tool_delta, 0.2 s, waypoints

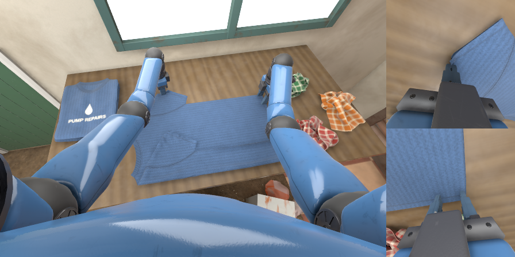R 361 701 559, 0 100 0, -17 0 98, 46. L -163 710 607, 0 100 0, 36 0 -93, 2. Base. Camera 1524, 0 88 47, 100 0 0

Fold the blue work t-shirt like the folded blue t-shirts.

R500500500 L500500503500500500498 B500500500
